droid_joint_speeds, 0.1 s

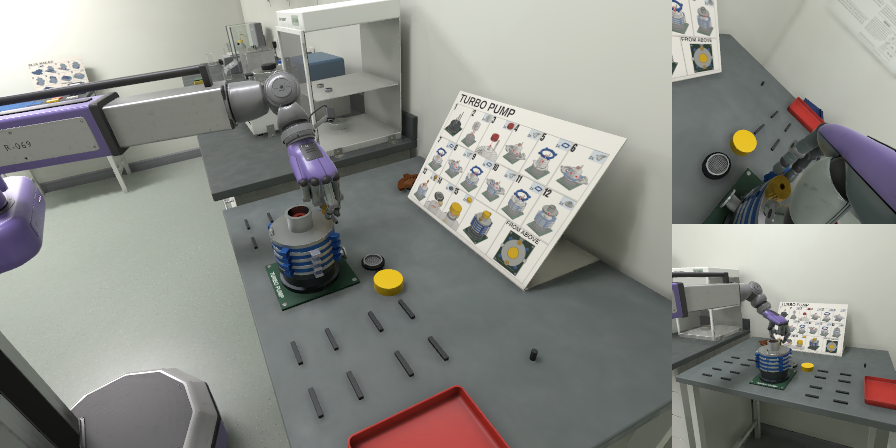R joints 25 91 190 -35 -80 73, 658 -399 153, -1 1 -100, -10 -100 0, 27, tips 15 26 122, 24 68 123, 6 68 122, -9 31 77, -17 32 68. Torso joints 689. Base. Camera 359 -954 516, 41 73 -54, 83 -55 -11

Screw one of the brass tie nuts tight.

[0.29, 0.01, -0.124, 1.00, 1.00, -2.24, 0.73, -0.001, 0.024, 0.000, -0.010, -0.016, 0.000, 0.000, 0.000, 0.000, 0.000, 0.011, 0.012, -0.001, 0.002, 0.016, 0.000, 0.000, 0.000, 0.00]
